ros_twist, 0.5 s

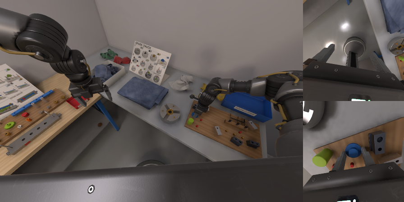R 489 -364 36, 0 0 -100, 79 -61 0, 47. L 430 240 321, 0 0 -100, 22 -98 0, 110. Base. Camera 124 -4 713, 60 -3 -80, -6 -100 0

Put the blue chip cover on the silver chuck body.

right_twist: {linear: {x: 0.000, y: 0.000, z: -0.001}, angular: {x: 0.00, y: 0.00, z: 0.00}}
right_gripper: {position: 0.005}
left_twist: {linear: {x: 0.000, y: 0.000, z: 0.000}, angular: {x: 0.00, y: 0.00, z: 0.00}}
left_gripper: {position: 0.110}
cmd_vel: {linear: {x: 0.000, y: 0.000}, angular: {z: 0.000}}
